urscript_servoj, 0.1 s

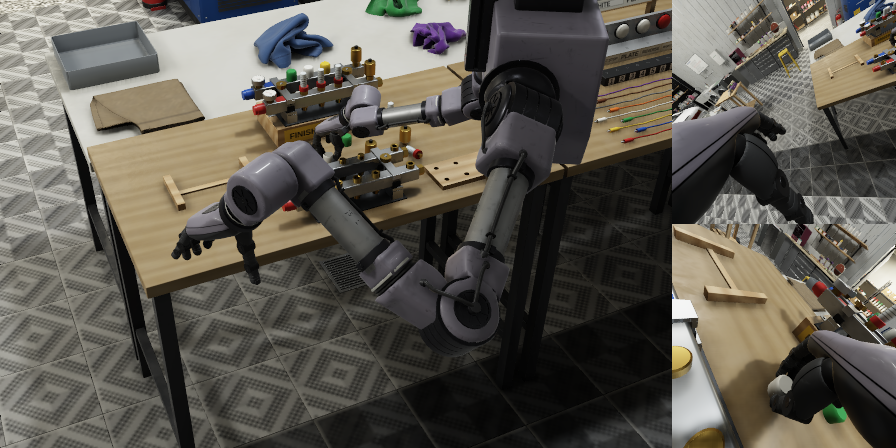R joints -3 29 72 10 -38 33, 432 -548 29, 1 0 -100, 87 -50 1, 23, tips 15 28 124, 22 65 125, 5 66 125, -12 43 56, -28 39 51. L joints 23 63 119 80 -86 -3, 480 400 458, 0 0 -100, -82 57 0, 96, tips 15 12 123, 26 -105 124, 5 -106 125, -16 -106 122, -40 -102 103. Torso joints 704. Base. Camera 202 1417 1335, 8 -79 -61, -99 -10 -1
servoj([-0.0455, 0.5067, 1.2563, 0.1820, -0.6631, 0.5811]) # right
rq_move(195) # right
set_thumb([0.015, 0.028, 0.124]) # right
set_index([0.022, 0.065, 0.125]) # right
set_middle([0.005, 0.066, 0.125]) # right
set_ring([-0.012, 0.043, 0.056]) # right
set_little([-0.028, 0.039, 0.051]) # right
servoj([0.4013, 1.0937, 2.0746, 1.3991, -1.5038, -0.0591]) # left
rq_move(0) # left
set_thumb([0.015, 0.012, 0.123]) # left
set_index([0.026, -0.105, 0.124]) # left
set_middle([0.005, -0.106, 0.125]) # left
set_ring([-0.016, -0.106, 0.122]) # left
set_little([-0.040, -0.102, 0.103]) # left
set_torso([0.704])
set_base([0.000, 0.000, 0.0000])

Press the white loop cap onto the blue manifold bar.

servoj([-0.1164, 0.5437, 1.4188, 0.1767, -0.7578, 0.6472]) # right
rq_move(234) # right
set_thumb([0.017, 0.044, 0.119]) # right
set_index([0.021, 0.056, 0.123]) # right
set_middle([0.005, 0.059, 0.123]) # right
set_ring([-0.012, 0.042, 0.056]) # right
set_little([-0.027, 0.039, 0.052]) # right
set_base([0.000, 0.000, -0.0002])
